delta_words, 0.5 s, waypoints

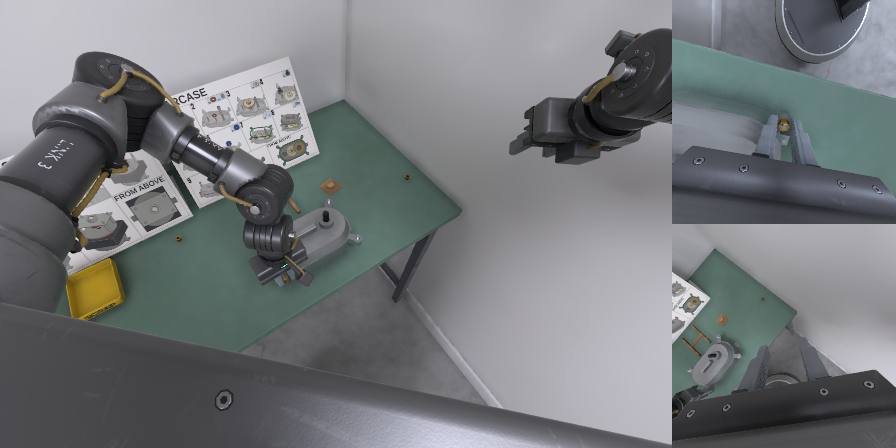R 307 341 360, 4 86 50, 100 1 -9, 41. L -119 680 288, 0 100 0, -83 0 -56, 19. Base. Head 11 57. Camera 756, 0 84 54, 100 0 0

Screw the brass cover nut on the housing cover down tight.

R right 0 L right 0 ccw 64 B500500500
